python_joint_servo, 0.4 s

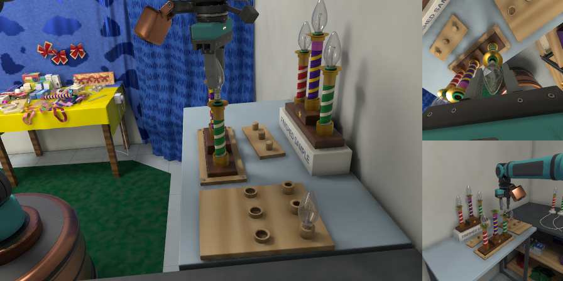R joints 15 16 76 0 87 -169, 799 -214 232, 0 0 -100, -45 -89 0, 35. Camera 739 -896 430, 5 89 -45, 99 -9 -6
arm.servo_j([0.268, 0.288, 1.323, -0.008, 1.522, -2.942])
arm.gripper.move(0.035)

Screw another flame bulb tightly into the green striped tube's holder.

arm.servo_j([0.269, 0.286, 1.365, -0.008, 1.482, -2.942])
arm.gripper.move(0.033)
